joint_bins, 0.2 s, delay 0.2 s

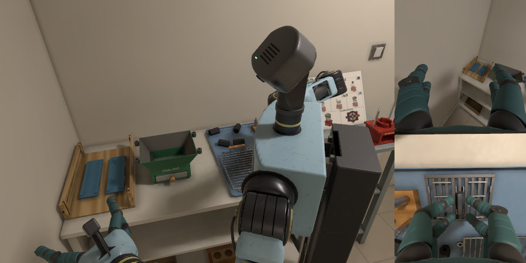R joints 84 131 -117 97 -96 62 29, 87 -644 67, -9 -5 -99, -49 87 0, 18, tips 19 -17 131, 19 17 131, -19 17 131, -19 -17 131. L joints -1 41 68 132 -81 89 -98, 367 393 490, 88 -43 -21, -43 -90 6, 112, tips 19 66 131, 19 -66 131, -19 -66 131, -19 66 131. Torso joints 802. Base. Camera 52 622 897, 30 -79 -54, -95 -32 -6

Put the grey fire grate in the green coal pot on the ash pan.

131 123 119 122 128 121 129 41 128 128 128 128 128 128 128 128 128 128 128 128 128 128 128 128 128 128 128 255 128 128 128 128 128 128 128 128 128 128 128 128 128 128 128 128
